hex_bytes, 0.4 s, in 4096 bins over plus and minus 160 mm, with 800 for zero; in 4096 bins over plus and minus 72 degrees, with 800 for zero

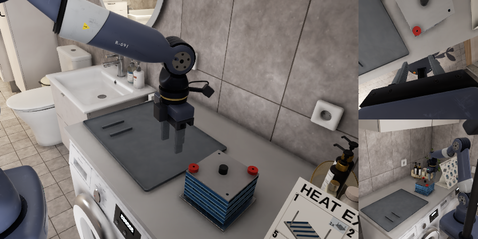R 2 393 548, 0 100 0, 54 0 -84, 55. Base. Camera 618, 3 51 86, 100 -5 0

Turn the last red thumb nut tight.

5E678A7A5800800800811800800800
